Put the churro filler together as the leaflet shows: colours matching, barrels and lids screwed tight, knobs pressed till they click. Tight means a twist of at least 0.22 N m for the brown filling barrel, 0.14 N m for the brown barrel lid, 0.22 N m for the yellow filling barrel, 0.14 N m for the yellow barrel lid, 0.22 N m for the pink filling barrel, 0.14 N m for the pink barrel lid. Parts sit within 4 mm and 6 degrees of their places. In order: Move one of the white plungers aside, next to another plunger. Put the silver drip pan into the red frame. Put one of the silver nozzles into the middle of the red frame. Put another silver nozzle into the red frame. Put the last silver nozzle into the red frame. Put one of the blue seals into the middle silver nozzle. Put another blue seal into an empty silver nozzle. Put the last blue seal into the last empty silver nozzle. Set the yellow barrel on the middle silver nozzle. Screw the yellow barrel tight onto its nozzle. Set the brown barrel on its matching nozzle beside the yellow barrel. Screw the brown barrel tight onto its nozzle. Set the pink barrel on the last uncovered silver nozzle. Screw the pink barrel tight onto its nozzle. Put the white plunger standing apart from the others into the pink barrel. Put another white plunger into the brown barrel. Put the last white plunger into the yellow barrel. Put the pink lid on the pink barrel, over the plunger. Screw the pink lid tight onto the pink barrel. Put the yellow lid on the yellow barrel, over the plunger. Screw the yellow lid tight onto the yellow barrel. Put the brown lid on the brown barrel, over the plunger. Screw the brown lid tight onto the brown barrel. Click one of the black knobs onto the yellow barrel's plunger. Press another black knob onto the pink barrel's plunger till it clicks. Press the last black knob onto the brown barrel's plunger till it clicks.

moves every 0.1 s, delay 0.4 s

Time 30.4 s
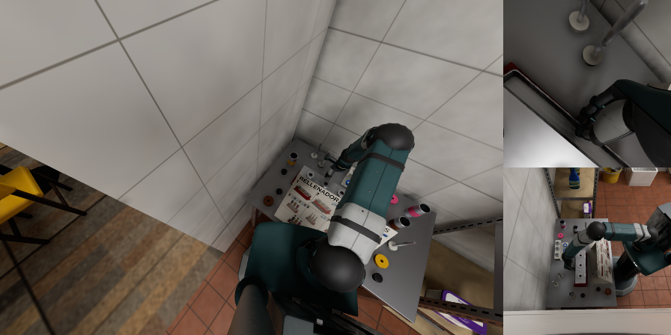C559 R608724357464580452548560564000t514540624i523554625m505553625e591590321

Rt500510496i499496498m501494496
R500499500t500507497i500497499m500495497
Rt499505498i500498499m499496497
Rt500504499i500499500m499497499
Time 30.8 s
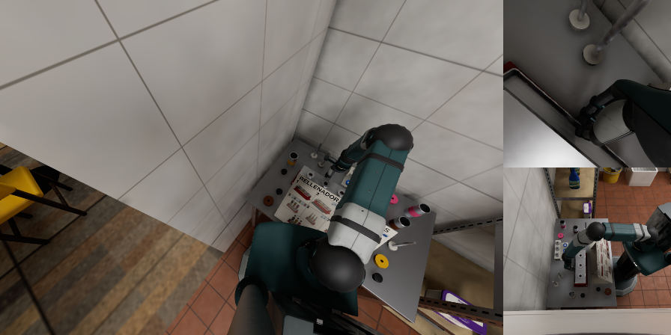C559 R608724357464580452548560564000t514540624i523553625m505553625e591590321

hold
Rt501504499m500498499
R500500500t501504499i500499500m500498499
Rt500502500i500499500m500499500
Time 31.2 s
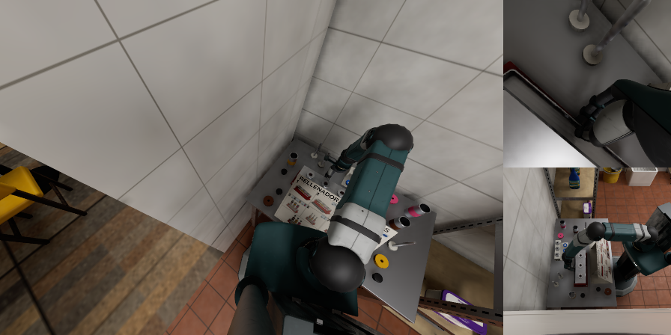C559 R608724357464580452548560564001t514538624i524554625m506554624e591590321

Rt500499500i500501500m500501500
R500499500498500501500
R500498500496500503500
R501497500493501504500
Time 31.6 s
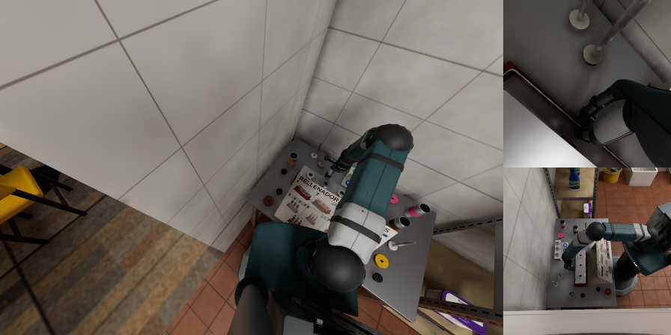C559 R608724357464580452548560564004t514536625i524554626m506555625e591590321

R501496500492501505500
R501496500491501505500m500499500
R500496500490501506500
R499499498490501506500
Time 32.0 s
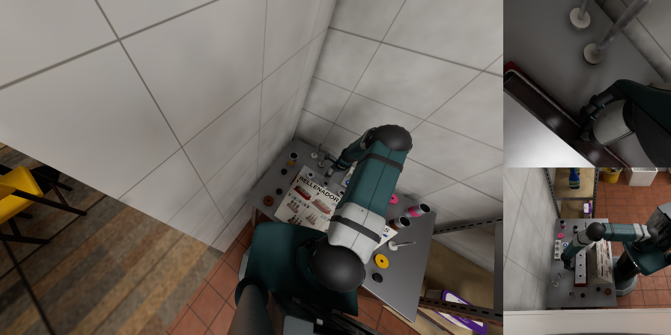C559 R608723357462577449546564562006t514535625i524555625m506556625e591591321

R498500497490500506500
R497501496489500506500t500501500i500501500m500501500
R496502495489500506500
R496503495490500506500m500502500
